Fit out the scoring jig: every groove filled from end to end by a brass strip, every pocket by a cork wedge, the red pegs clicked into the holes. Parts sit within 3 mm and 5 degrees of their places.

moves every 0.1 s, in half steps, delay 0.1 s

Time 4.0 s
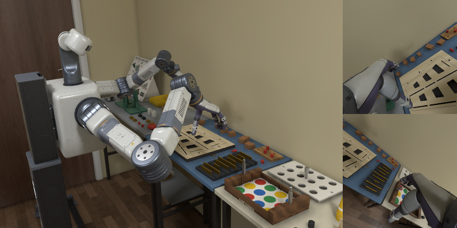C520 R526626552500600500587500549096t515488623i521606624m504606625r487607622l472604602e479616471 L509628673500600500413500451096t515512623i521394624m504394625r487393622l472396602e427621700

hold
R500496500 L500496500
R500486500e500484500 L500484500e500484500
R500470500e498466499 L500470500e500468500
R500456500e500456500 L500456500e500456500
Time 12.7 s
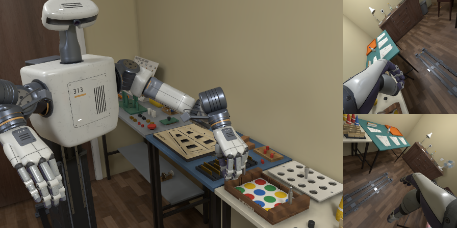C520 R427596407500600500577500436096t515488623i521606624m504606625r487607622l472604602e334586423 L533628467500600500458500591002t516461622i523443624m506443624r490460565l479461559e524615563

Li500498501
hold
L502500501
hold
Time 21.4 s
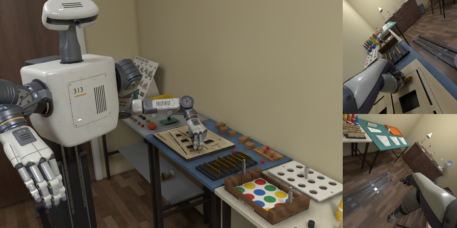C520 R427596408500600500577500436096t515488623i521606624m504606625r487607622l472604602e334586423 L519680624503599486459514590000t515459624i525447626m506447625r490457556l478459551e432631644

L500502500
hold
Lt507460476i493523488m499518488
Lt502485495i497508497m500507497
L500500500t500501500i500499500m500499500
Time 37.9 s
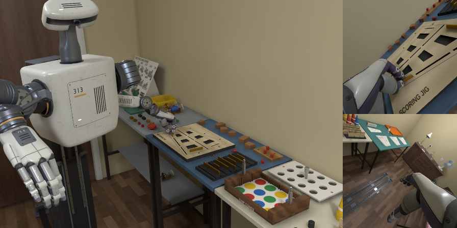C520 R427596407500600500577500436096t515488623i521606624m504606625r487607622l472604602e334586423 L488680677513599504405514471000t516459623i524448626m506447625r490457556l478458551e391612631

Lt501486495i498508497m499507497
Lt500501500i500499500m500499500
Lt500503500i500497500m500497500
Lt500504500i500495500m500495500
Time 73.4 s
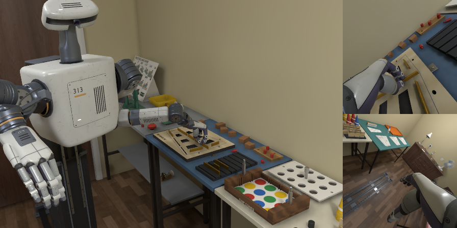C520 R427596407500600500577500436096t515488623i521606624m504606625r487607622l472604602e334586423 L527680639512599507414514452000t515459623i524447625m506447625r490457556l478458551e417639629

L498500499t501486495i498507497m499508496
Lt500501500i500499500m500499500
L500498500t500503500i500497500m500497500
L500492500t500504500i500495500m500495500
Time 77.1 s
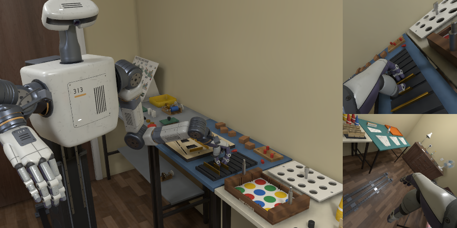C520 R427596407500600500577500436096t515488623i521606624m504606625r487607622l472604602e334586423 L545680585505600503415506447013t515467624i524439625m506439625r490459566l479461560e452656612

hold
Lt500495500i500505500m500505500
hold
Lt500495500i500505500m500505500
Lt500495500i500505500m500505500
Lt500496500i500505500m500505500
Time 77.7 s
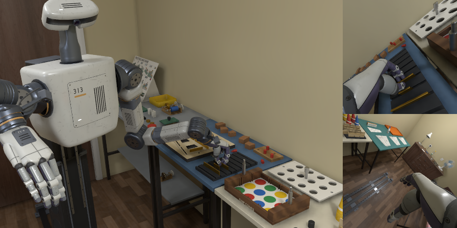C520 R427596407500600500577500436096t515488623i521606624m504606625r487607622l472604602e334586423 L545680585505600503415506447003t515463624i524444625m506444625r490459566l479461560e452656612

Lt500499499i500502499m500501499
Lt503479490i497509495m499509494r500500498l500500499
Lt506460476i495518490m499517488r500500497l500500497
Lt509451465i494525486m498524484
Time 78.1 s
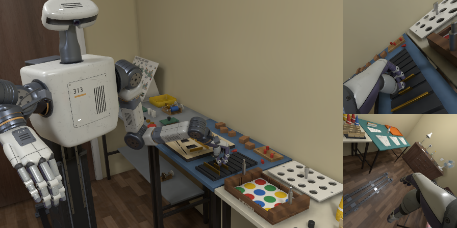C520 R427596407500600500577500436096t515488623i521606624m504606625r487607622l472604602e334586423 L545680585505600503416506447000t515461624i524446625m506446625r490459566l479461559e452656612

Lr500500497
L500496500t509454467i494525486r500500497l501499497
L500490500m498524484
L500476500r500500497
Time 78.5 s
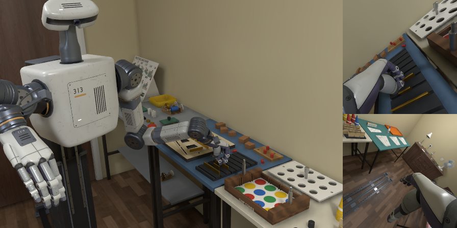C520 R427596407500600500577500436096t515488623i521606624m504606625r487607622l472604602e334586423 L545680585505600503415506447000t515458623i523446625m506446625r491459562l479461556e452656612

L500462500r499500497l500500498
L484452516502502501500
L453452547503508499500r500499497l500500498
L428462572504514500500e418462574
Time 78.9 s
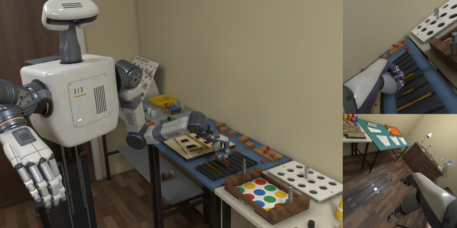C520 R427596407500600500577500436096t515488623i521606624m504606625r487607622l472604602e334586423 L544673587505600504415506447000t515458623i524446625m506446625r490460559l479460553e453656612

L417476584505516498500e392446580
L416488586505516498500t508455468r499499499l500499499
L415494588505516498500
L418500587505516498500
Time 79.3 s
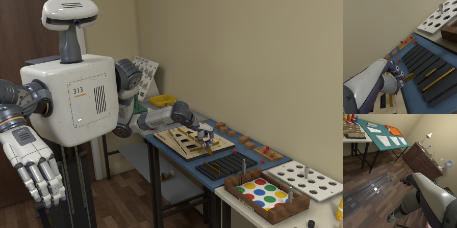C520 R427596408500600500577500436096t515488623i521606624m504606625r487607622l472604602e334586423 L527668604507600506410509457000t515458623i524446625m506446625r490459557l479460552e431645628

L416506586505516498500r500499499l500499499e364388530
L421512573505514498500e383392513
L432520554504510497500e407412494
L453528531503506499500e439448487
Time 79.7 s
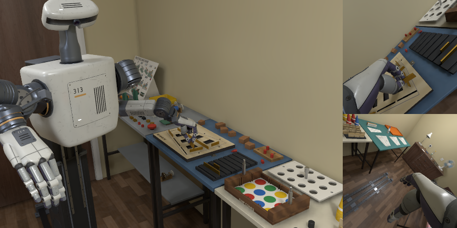C520 R427596407500600500577500436096t515488623i521606624m504606625r487607622l472604602e334586423 L512668620508599509406511467000t515458623i524446625m506446625r490458556l478459551e403624635

L477534512e472486485
L494528503500502500500e493506487
L500514500e498506495
Le501502498
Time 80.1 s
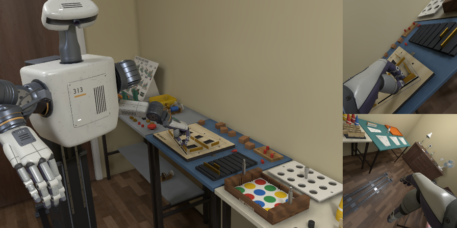C520 R427596407500600500577500436096t515488623i521606624m504606625r487607622l472604602e334586423 L504674626510599510405512471000t515458623i524446625m506446625r490457556l478458551e395618632

hold
L500500500
L500504500
L500508500499500497500
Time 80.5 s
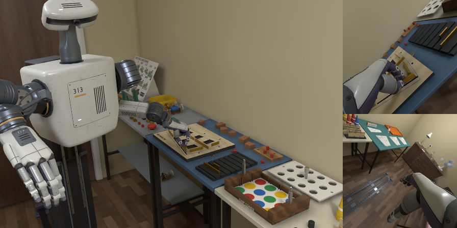C520 R427596407500600500577500436096t515488623i521606624m504606625r487607622l472604602e334586423 L504675626510599510405512472000t515458623i524446625m506446625r490457556l478458551e395618632

L498510499
L498510499
L501508498
L502508496
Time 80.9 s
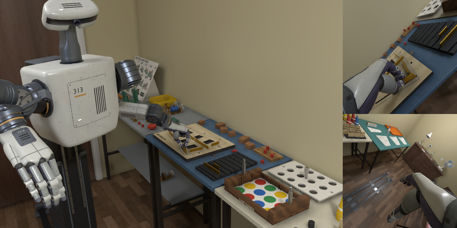C520 R427596407500600500577500436096t515488623i521606624m504606625r487607622l472604602e334586423 L504677626511599510405513472000t515458623i524446625m506446625r490457556l478458551e395619630

L502506496498500499500
L500506500495500497500
L499508502493500496500
L498512504490500497500
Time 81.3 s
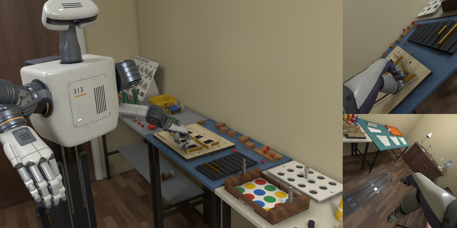C520 R427596408500600500577500436096t515488623i521606624m504606625r487607622l472604602e334586423 L504678625512599508405514471000t515458623i524446625m506446625r490457556l478458551e395619629

L499510502
hold
hold
hold
